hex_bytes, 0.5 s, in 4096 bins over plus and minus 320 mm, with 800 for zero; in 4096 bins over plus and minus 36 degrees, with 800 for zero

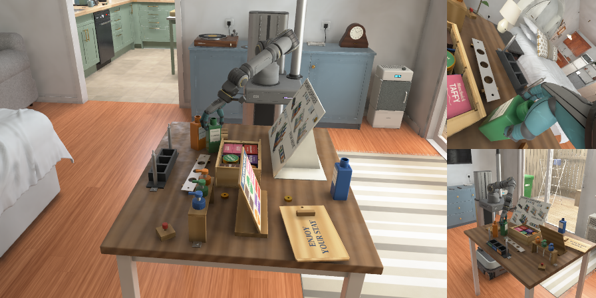R -35 576 1362, 0 100 0, -94 0 -33, 47, tips 13 9 105, 18 68 106, 3 68 105. Base. Camera 692, 1 44 90, 100 -1 0

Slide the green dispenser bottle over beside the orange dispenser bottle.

80683180180080080098E800800800800800800800800800800800800
